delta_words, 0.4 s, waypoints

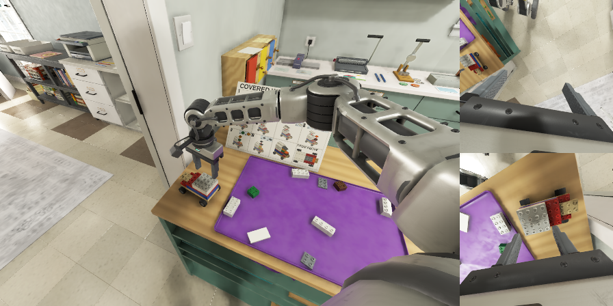R -77 437 401, 0 100 1, -82 -1 58, 61. L -395 138 90, 0 100 0, -91 0 -41, 110. Base. Head -24 42. Camera 560, 0 67 74, 100 0 0

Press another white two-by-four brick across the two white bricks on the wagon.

R right 19 up 11 near 15 cw 16 L right 0 B500500500
